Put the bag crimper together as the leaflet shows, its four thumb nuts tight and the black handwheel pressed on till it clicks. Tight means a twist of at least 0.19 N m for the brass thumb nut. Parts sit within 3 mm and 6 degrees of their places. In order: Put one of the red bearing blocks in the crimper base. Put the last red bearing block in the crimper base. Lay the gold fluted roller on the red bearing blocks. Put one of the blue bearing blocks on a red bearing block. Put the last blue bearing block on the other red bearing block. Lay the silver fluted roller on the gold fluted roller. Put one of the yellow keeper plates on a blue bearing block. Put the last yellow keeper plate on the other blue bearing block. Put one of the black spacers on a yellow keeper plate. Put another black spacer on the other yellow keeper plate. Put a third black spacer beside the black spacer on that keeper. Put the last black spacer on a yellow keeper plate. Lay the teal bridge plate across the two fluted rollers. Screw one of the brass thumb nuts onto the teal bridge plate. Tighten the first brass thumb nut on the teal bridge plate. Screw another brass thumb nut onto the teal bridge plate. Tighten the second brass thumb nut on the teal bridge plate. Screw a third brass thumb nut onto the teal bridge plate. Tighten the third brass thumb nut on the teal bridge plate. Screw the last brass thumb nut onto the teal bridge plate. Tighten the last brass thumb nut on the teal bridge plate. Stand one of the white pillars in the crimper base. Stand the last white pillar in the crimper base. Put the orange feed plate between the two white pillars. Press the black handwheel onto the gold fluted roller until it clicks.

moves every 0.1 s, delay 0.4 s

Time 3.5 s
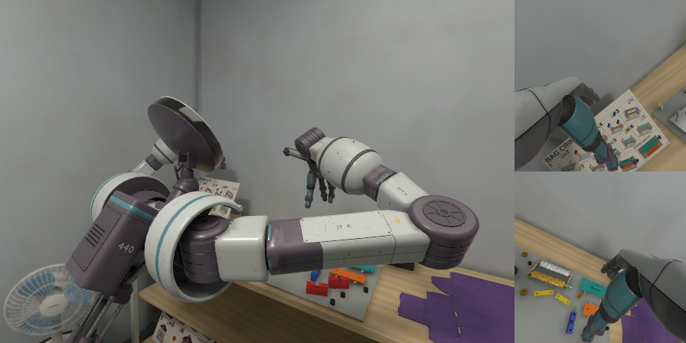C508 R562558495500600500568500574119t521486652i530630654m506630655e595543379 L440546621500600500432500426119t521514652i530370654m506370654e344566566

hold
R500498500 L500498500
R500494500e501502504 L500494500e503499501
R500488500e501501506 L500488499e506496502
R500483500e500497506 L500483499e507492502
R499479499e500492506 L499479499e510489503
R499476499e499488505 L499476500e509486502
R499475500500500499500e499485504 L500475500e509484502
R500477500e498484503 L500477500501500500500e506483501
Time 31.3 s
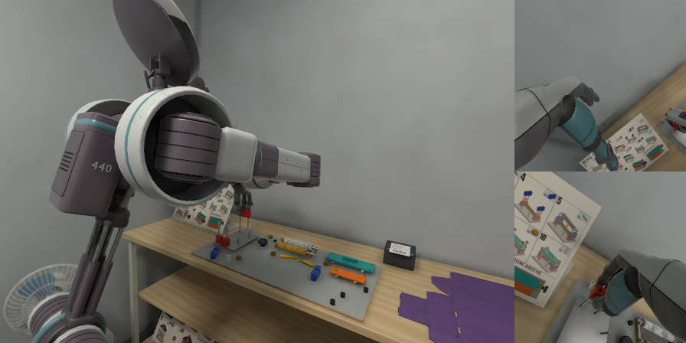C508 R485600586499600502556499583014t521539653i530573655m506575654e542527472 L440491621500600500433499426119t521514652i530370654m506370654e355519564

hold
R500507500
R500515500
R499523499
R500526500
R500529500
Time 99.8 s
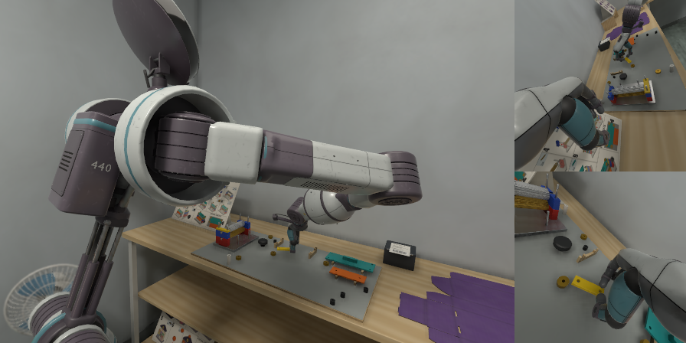C508 R542622532499600501520499598004t524539633i528574636m509554584e583521411 L435573593500600500400500504040t522472653i530412655m506412654e312510542

R465475536500508500500m500501498
R464475536500508500500e479493545
R464475536500509500500e476491545
R464475537500509500500
R464474537501508500500
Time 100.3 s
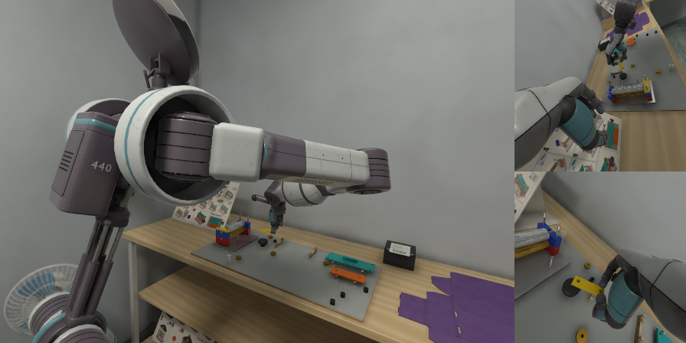C508 R522608553499600501536500593005t524539633i528574636m509555579e575519432 L435573593500600500400500504040t522472653i530412655m506412654e312510542

R464478535501508500500
R466486534500508500500
R468497532500507500500
R479512521501505500500
R492521509
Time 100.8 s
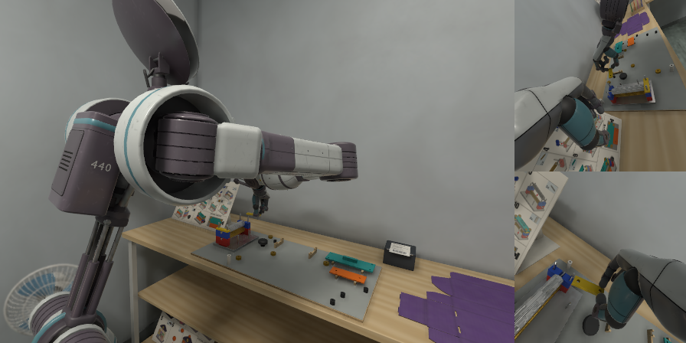C508 R503595572498600501550500587005t524539633i528574636m509555578e561516455 L435573593500600500400500504040t522472653i530412655m506412654e312510542

R501516501
hold
R500500499
hold
R499501500
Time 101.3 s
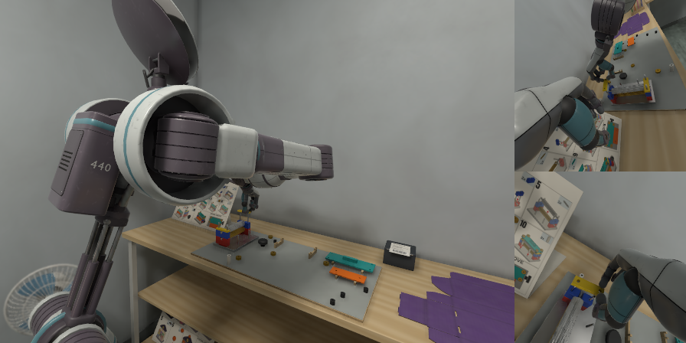C508 R495601579498600501555500583005t524539633i528574636m509555578e550520465 L435574594500600500400500504040t522472653i530412655m506412654e312510542

hold
hold
R501500500500502500500t502511496i501487493
R500500500500503500500
R499501500500503499500
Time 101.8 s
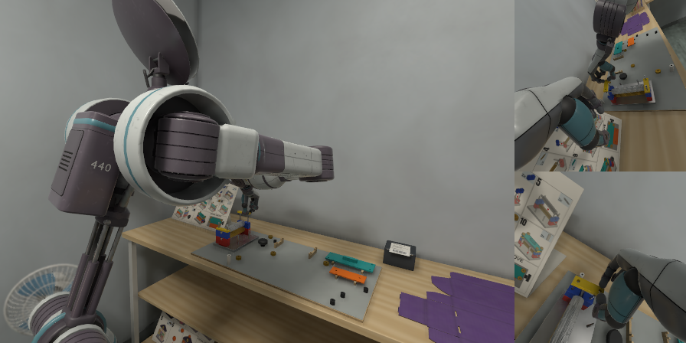C508 R495601579498600502555500584005t524539633i528574636m509555578e550520465 L435573593500600500400500504040t522472653i530412655m506412654e312510542

R499501500501503499500
R499501500501503500500
R500500499500503500500
R500500499500503500500
R500501500
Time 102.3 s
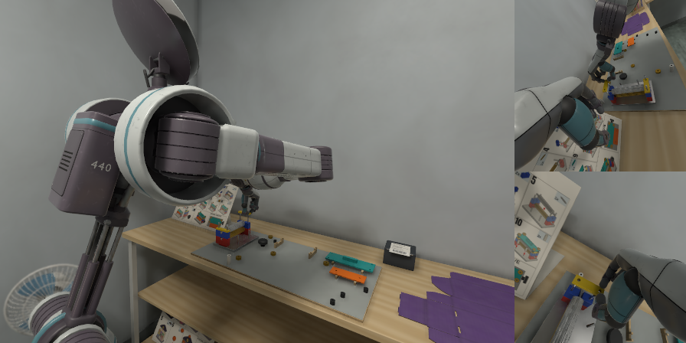C508 R495601579498600503559499581005t525539633i527573636m509555578e550520466 L435573593500600500400500504040t522472653i530412655m506412654e312510542

hold
R500503500
R500504500
R500506500
R500506500
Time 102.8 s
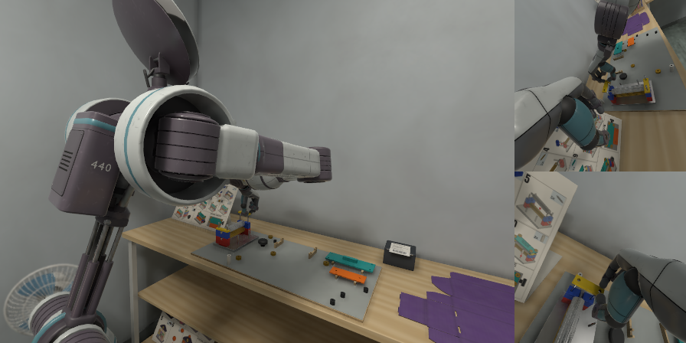C508 R495602579498600503562499579005t525538633i527573636m509555578e549521466 L435573593500600500400500504040t522472653i530412655m506412654e312510542

R500506500
R500506500
R500507500
R500507500
R500507500
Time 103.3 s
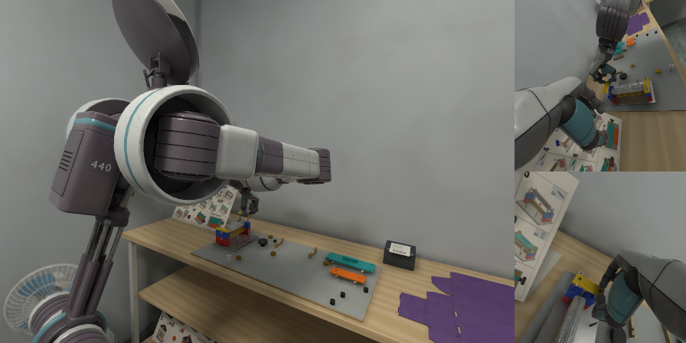C508 R495604579498600503562499579005t525538634i527573636m509555578e549522467 L435573593500600500400500504040t522472653i530412655m506412654e312510542

R500500500
hold
hold
hold
hold
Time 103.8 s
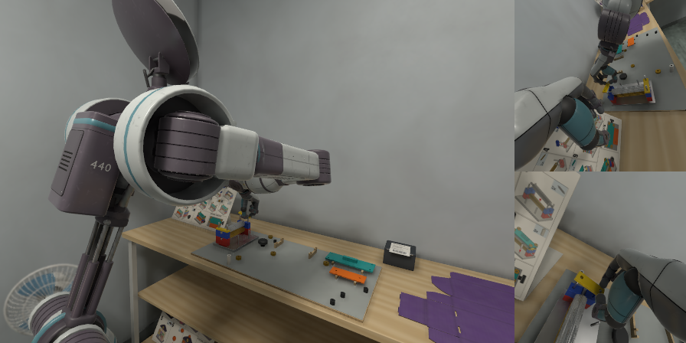C508 R495606579498600503562499579005t525538634i527573635m509555578e548523466 L435573593500600500400500504040t522472653i530412655m506412654e312510542

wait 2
R500500501
R500498501499498499500
R500498501498497498500
R500498501497497498500
R500499501496497499500
R500498501496497499500
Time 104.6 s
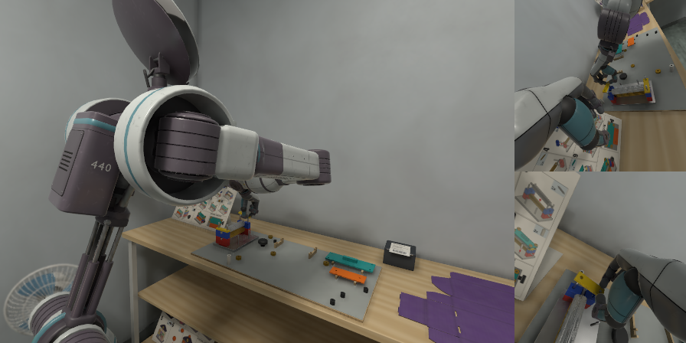C508 R495605579498600503561499579005t525538634i527573635m509555578e549523467 L435573593500600500400500504040t522472653i530412655m506412654e312510542

R499499501496497499500
R499499501496497498500
hold
hold
R500500500
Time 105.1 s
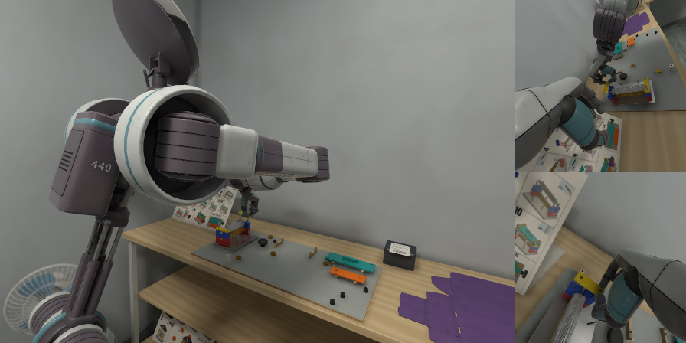C508 R495604579501600496556503583005t525538634i527573635m509555578e547521468 L435573593500600500400500504040t522472653i530412655m506412654e312510542

hold
hold
R500500500499499500500
R500500500498498501500
R500500500498497501500
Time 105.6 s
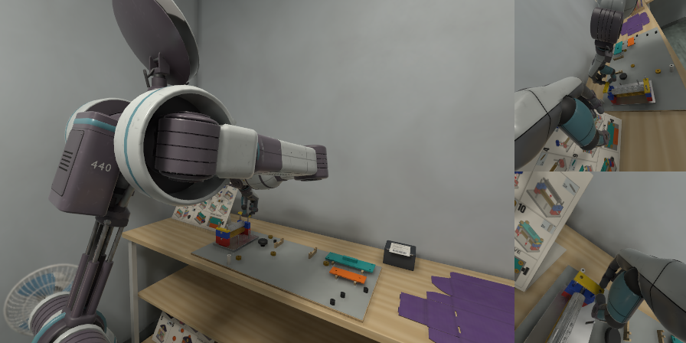C508 R495604579502600494555504583005t525538634i527573635m509555578e546520469 L435573593500600500400500504040t522472653i530412655m506412654e312510542

R501500500499497500500
R500500500498498499500
R500500500497499498500
R500500500497500497500
R500501500498500497500t499513494
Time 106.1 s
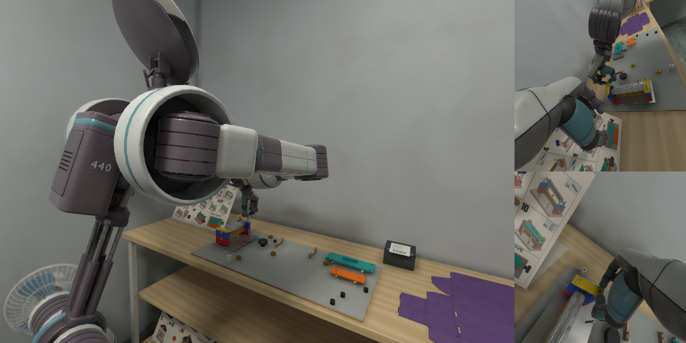C508 R495604579501600492552506585005t525538634i527572635m509555578e547519469 L435573593500600500400500504040t522472653i530412655m506412654e312510542

R500501500498501496500
R500501500498501496500
R500501500
R500501500499500499500
hold
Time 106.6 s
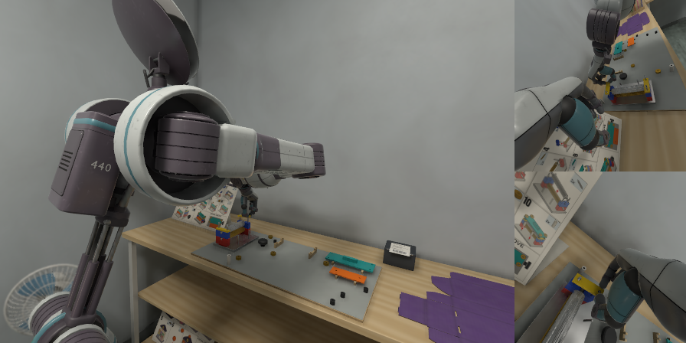C508 R495604579506599488552507585005t525538634i527572635m509555578e544518472 L435573593500600500400500504040t522472653i530412655m506412654e312510542

hold
hold
R500501500500500502500
R500501500501501504500
R501502499501501504500
R500503499501501503500
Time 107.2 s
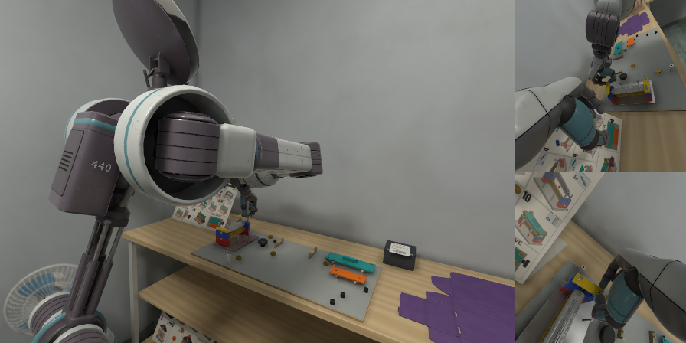C508 R495605579509599486553507585005t525538634i527573635m509555578e542518473 L435573593500600500400500504040t522472653i530412655m506412654e312510542

R500504499501501502500
R500504500
R500504500501500501500
R500505500
R500506499501500501500
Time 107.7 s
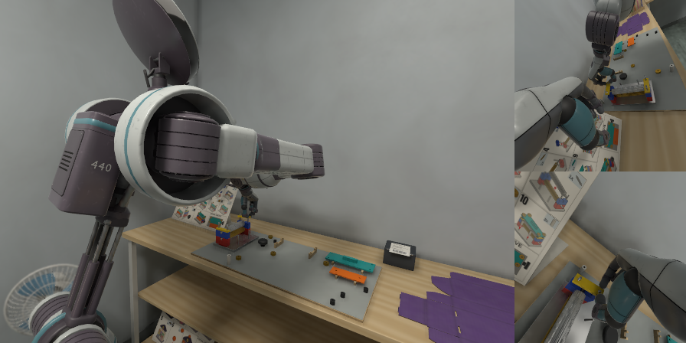C508 R495606579503599487554509584005t525538634i527573635m509555578e544520471 L435573593500600500400500504040t522472653i530412655m506412654e312510542

R500506500
R500505500
R500505500
R500505500501499501500
R500506500
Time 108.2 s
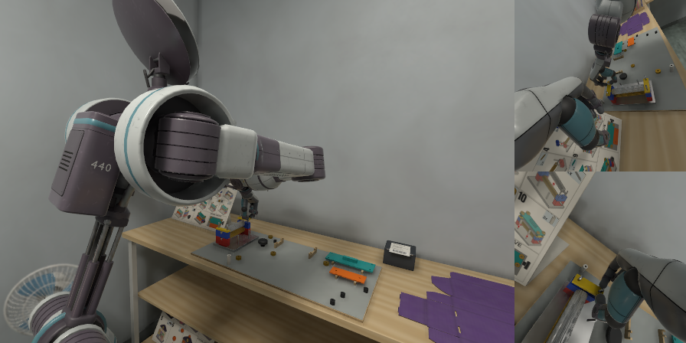C508 R495608579501599489554509584005t525538634i527573635m509555578e545521470 L435573593500600500400500504040t522472653i530412655m506412654e312510542

R500506499
R500506499500500501500
R500504500
hold
hold
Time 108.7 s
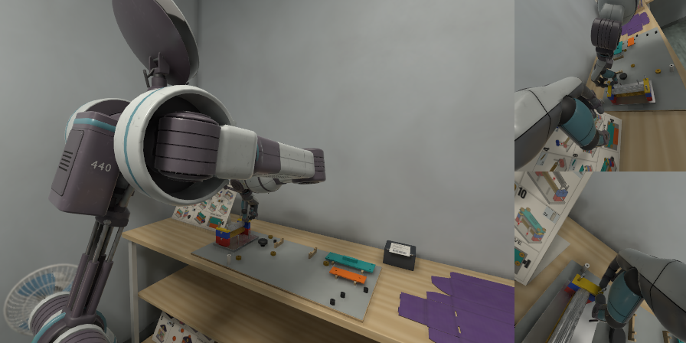C508 R495611579500599490553508584005t524538634i527573635m509555578e545523470 L435573593500600500400500504040t522472653i530412655m506412654e312510542

hold
R500502500t500508497i501493496
R500501500t500501499i500499499
Rt500499500i500501500
hold
Rt500498500i500501500
Ri500502500
Rt500495500i499505500
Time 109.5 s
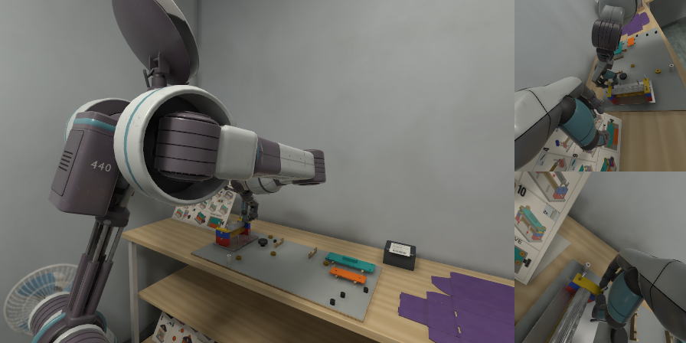C508 R495612579500599490553509584007t524537633i527574635m509555578e545524470 L435573593500600500400500504040t522472653i530412655m506412654e312510542

R501498499t500492500i498510500m500499506
R503490496t500495500i499508500m500498509
R506482492t500499500m500499511
R513479482t500503500i500501500m500500508
R518480473501500500500m500501505
R518485473
R514491480m500500502
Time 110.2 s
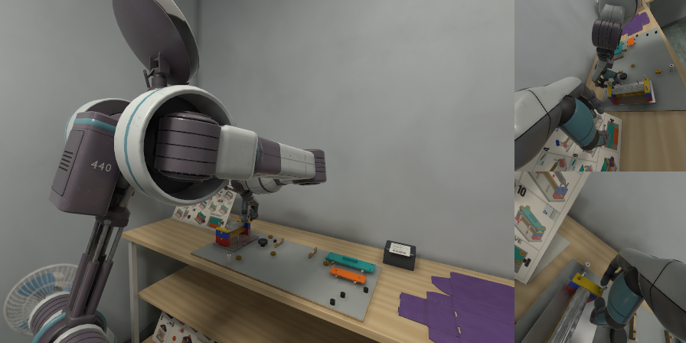C508 R497608577500599490553509584017t524531633i526583635m509554587e547521468 L435573594500600500400500504040t522472653i530412655m506412654e312510542

R508496490
hold
hold
hold
hold
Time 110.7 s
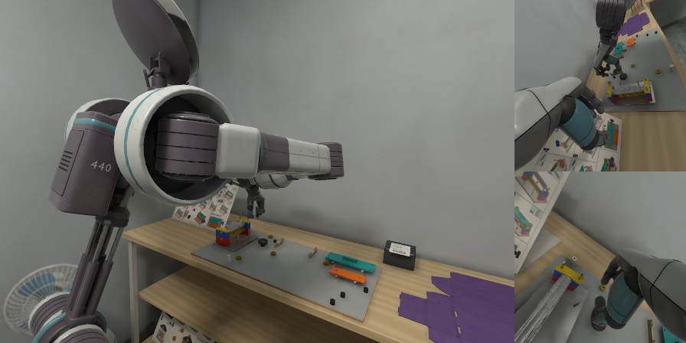C508 R504601567500600492553507584015t524533633i526583635m509554592e558516459 L435573593500600500400500504040t522472653i530412655m506412654e312510542

Rt501497505i499505507
Rt500484515i496519516
Rt501468520i496535518
Rt500463514i498535510
Rt499469504i500526501
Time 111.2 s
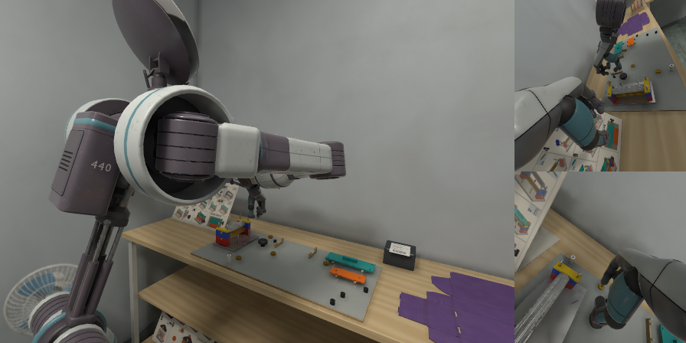C508 R504601567500600491553508584015t524533633i526584635m509554593e557516459 L435573593500600500400500504040t522472653i530412655m506412654e312510542

Rt497483498
Rt497492498
hold
hold
hold
